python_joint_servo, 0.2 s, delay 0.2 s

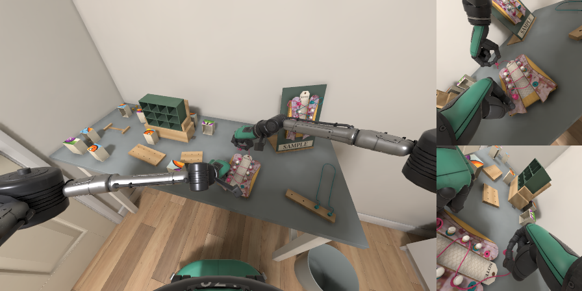R joints 82 41 -99 84 90 -32 -23, 572 -101 52, 13 -2 -99, 50 86 5, 0, tips 18 38 106, 19 50 107, 6 45 63, -10 43 56, -22 42 51. L joints 62 36 -90 115 21 -62 65, 420 -18 25, 6 -3 -100, -88 47 -7, 0, tips 8 -50 122, 18 -45 124, 6 -44 73, -10 -41 66, -22 -39 59. Torso joints 282. Base. Head 0 41. Camera 119 0 538, 69 0 -72, 0 -100 0
right.servo_j([1.438, 0.720, -1.730, 1.462, 1.579, -0.557, -0.397])
right.gripper.move(0.000)
right.move_thumb(0.018, 0.038, 0.106)
right.move_index(0.019, 0.050, 0.107)
right.move_middle(0.006, 0.045, 0.063)
right.move_ring(-0.010, 0.043, 0.056)
right.move_little(-0.022, 0.042, 0.051)
left.servo_j([1.080, 0.620, -1.579, 1.999, 0.362, -1.078, 1.126])
left.gripper.move(0.000)
left.move_thumb(0.008, -0.050, 0.122)
left.move_index(0.018, -0.045, 0.124)
left.move_middle(0.006, -0.044, 0.073)
left.move_ring(-0.010, -0.041, 0.066)
left.move_little(-0.022, -0.039, 0.059)
torso.move(0.282)
base.move(0.000, 0.000, 0.000)
head.move(0.000, 0.720)

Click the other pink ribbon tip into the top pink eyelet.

right.servo_j([1.414, 0.770, -1.741, 1.555, 1.544, -0.543, -0.396])
right.gripper.move(0.001)
right.move_thumb(0.019, 0.044, 0.103)
right.move_index(0.020, 0.045, 0.104)
right.move_little(-0.021, 0.042, 0.051)
left.servo_j([1.074, 0.621, -1.585, 1.985, 0.362, -1.070, 1.125])
left.move_thumb(0.015, -0.043, 0.125)
left.move_index(0.017, -0.050, 0.125)
left.move_ring(-0.010, -0.041, 0.065)
left.move_little(-0.021, -0.039, 0.059)
